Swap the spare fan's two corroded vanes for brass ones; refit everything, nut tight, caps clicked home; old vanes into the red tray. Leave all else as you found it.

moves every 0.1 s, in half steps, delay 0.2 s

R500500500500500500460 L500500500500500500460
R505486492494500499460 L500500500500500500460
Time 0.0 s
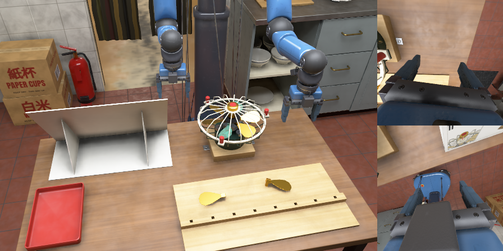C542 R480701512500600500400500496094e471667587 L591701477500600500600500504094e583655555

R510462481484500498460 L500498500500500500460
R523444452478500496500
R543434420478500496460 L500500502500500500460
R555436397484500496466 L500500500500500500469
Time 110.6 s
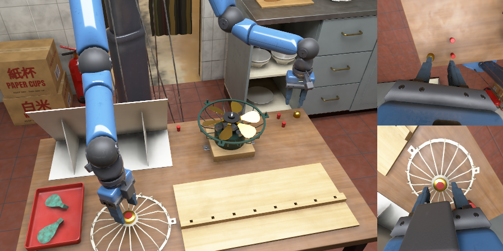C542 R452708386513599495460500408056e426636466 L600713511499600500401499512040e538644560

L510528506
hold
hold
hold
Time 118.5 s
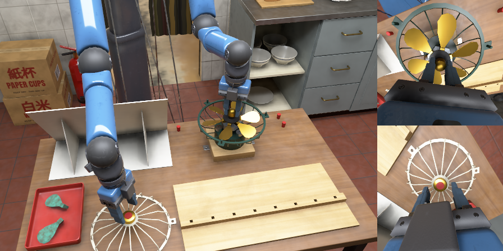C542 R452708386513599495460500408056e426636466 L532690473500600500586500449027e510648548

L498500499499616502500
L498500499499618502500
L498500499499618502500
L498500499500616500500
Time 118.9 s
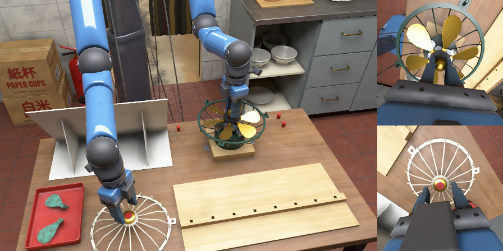C542 R452708386513599495460500408056e426636466 L532690472499600500513500401027e511648548

L498500499500618500500
L498500499499618502500
L500502500499608502510
L500502500499568502508
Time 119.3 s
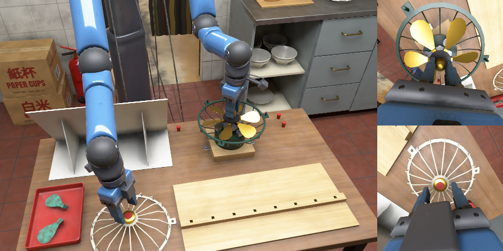C542 R452708386513599495460500408056e426636466 L532690472500600501431500428027e511647547

hold
hold
L500500500500492500500
L500498500500450500500
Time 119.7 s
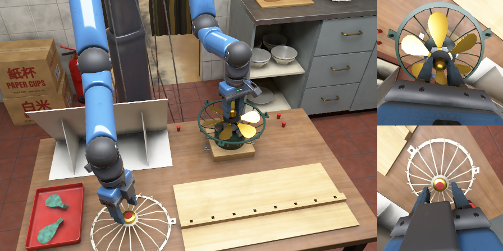C542 R452708386513599495460500408056e426636466 L532691472499600500412500452036e511648547

L499498502500406500500
L499498502500386500500
L500500500501382498500
L500500500501382498500
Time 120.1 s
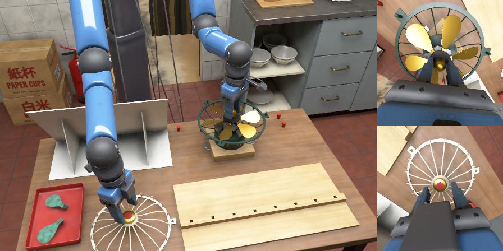C542 R452708386513599495460500408056e426636466 L532691472499600500454499411035e511648548

L500500500500384500500
L500500500500382500500
L500500500500382500500
L499498502500382500500
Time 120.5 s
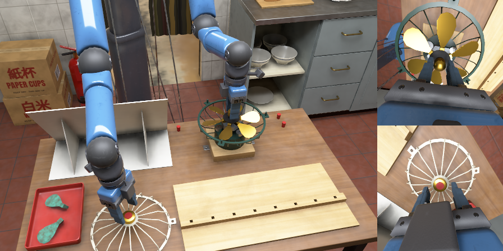C542 R452708386513599495460500408056e426636466 L532691472499600500542500409035e510648548

L499498502502384501500
L500500500502384501500
L502500501500382500500
L502500501501382498500
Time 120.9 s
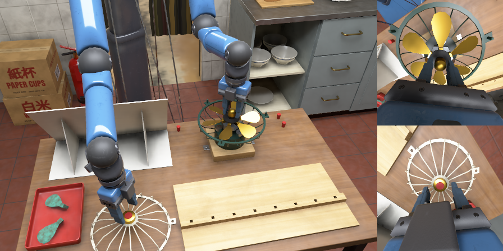C542 R452708386513599495460500408056e426636466 L532691472499600500597501476035e510648548

L500500500502382501500
L498498499500384500500
L500498500500384500500
L499500502500382500500
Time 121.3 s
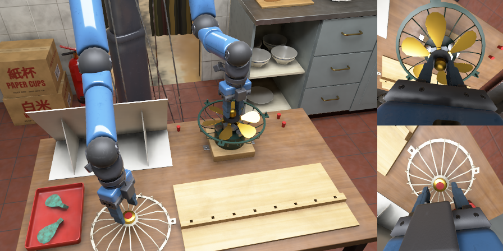C542 R452708386513599495460500408056e426636466 L532691472500600500579500561035e510648548

L500500503500382500500
L500500500500382500500
L500500500502382501500
L500498500502384501500
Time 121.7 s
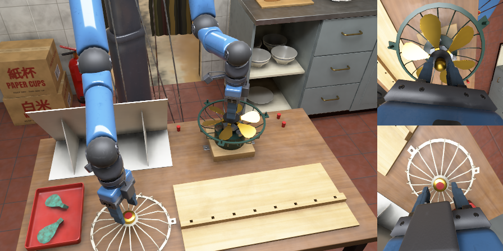C542 R452708386513599495460500408056e426636466 L532691472500600500501500600035e510648548

L500498500501384498500
L500500500501382498500
L499500502500382500500
L499498502500382500500
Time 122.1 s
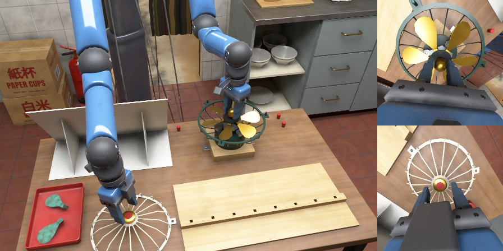C542 R452708386513599495460500408056e426636466 L532691472500600501423499564035e510647547

L500498500500392500465
L500500500500434500500
L500500500500476500500
hold
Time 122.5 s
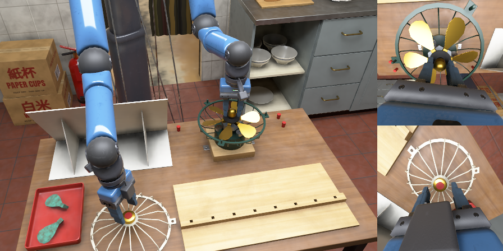C542 R452708386513599495460500408056e426636466 L532691472499600500400499495035e511648547

hold
hold
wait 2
L499500502500550500500
L499500502500600500500
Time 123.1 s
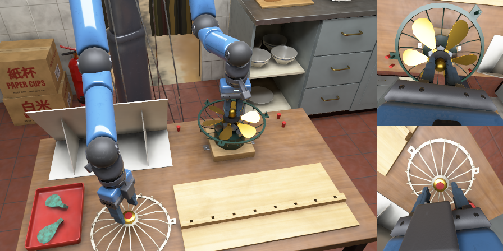C542 R452708386513599495460500408056e426636466 L532691472499600500400499493027e511648547

L500500500500616500500
L500500500500618500500
L502500501497618500500
L502500501499618502500
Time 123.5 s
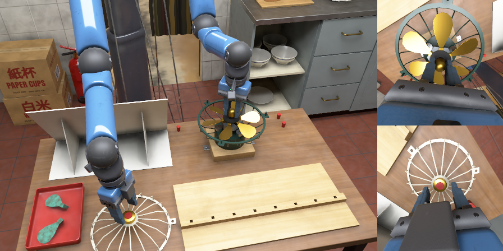C542 R452708386513599495460500408056e426636466 L532691472500600501420499560027e510647547

L502500501500616500500
L501500498498616499500
L501500498500618500500
L501500498499618502500
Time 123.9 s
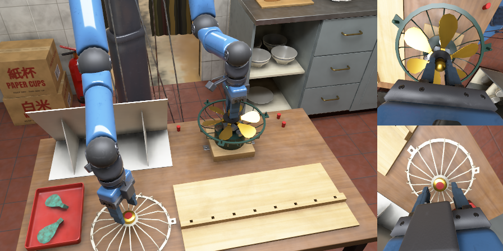C542 R452708386513599495460500408056e426636466 L532691472500600500497500600027e510648548

L501500498497618500500
L501500498497618500500
L501500498499618502500
L501500498499618502500
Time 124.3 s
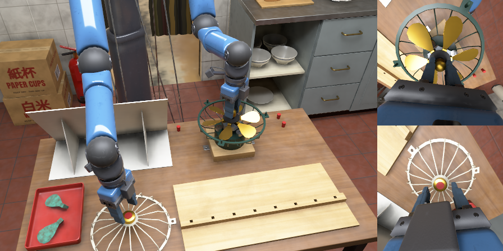C542 R452708386513599495460500408056e426636466 L532691473500600500577500564027e510648548

L500500497499616502500
L500500497499616502500
L500500497499618502500
L500500497499618502500
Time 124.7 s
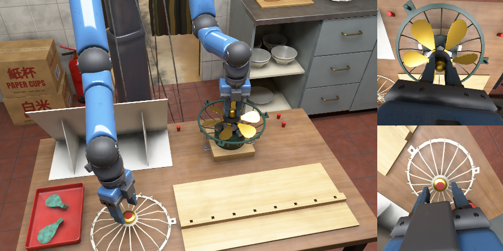C542 R452708386513599495460500408056e426636466 L532691473500600500598500480027e510648548

L498500499499618502500
L498500499499618502500
L498500499499618502500
L498500499499616502500
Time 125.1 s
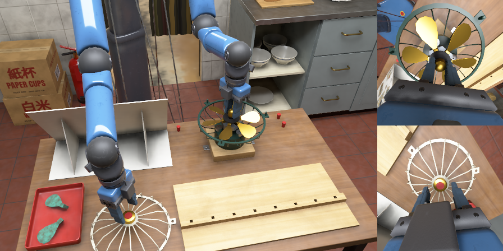C542 R452708386513599495460500408056e426636466 L532691473500600500545500411027e510648548

L498500499500618503500
L498500499499618502500
L497500500499616502500
L497500500500610500510
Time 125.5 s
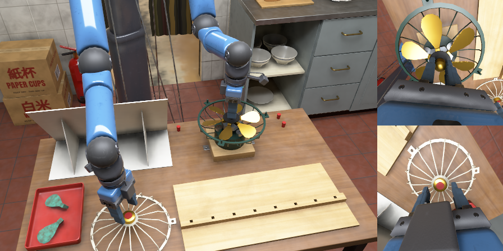C542 R452708386513599495460500408056e426636466 L532691472499600500458500409027e511648548

L497500500499568502508
L499500502499524502500
hold
hold
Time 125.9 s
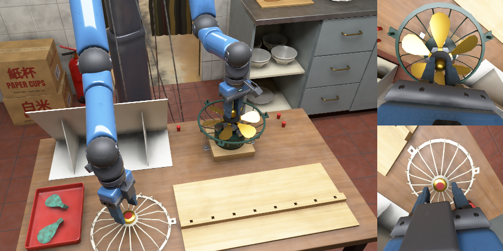C542 R452708386512599495460500408056e426636466 L532691472499600500413500452028e510648548

hold
L500498500500490500500
L500498500500450500500
L500500500500406500500
